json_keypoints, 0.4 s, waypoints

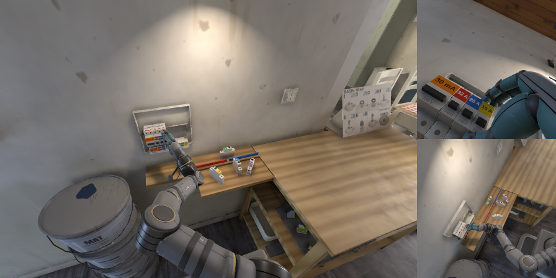R 627 145 1071, 92 39 4, -5 2 100, 40, tips 13 12 105, 17 65 105, 3 65 105. Base. Head -17 38. Camera 23 134 1526, 75 -23 -62, -29 -96 0
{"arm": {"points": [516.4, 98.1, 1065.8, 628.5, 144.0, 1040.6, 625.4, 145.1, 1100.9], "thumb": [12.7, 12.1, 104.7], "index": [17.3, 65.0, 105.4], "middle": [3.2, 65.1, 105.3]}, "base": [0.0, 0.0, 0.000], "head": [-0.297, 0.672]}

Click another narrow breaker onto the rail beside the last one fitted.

{"arm": {"points": [513.2, 97.8, 1066.6, 625.3, 143.7, 1040.3, 622.2, 144.6, 1102.5], "thumb": [12.7, 10.6, 104.8], "index": [17.3, 66.6, 105.4], "middle": [3.2, 66.6, 105.4]}, "base": [-0.5, -0.1, 0.000], "head": [-0.294, 0.671]}
